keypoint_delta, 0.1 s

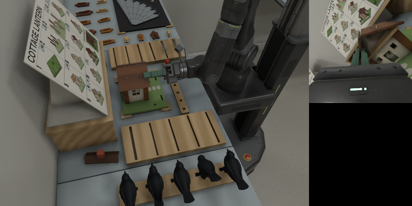R -41 625 646, -98 -1 -20, -13 78 61, 4. Base. Camera 763, -1 77 63, 100 2 0

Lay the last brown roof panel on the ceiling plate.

R500503502500502502501495497 B500500500
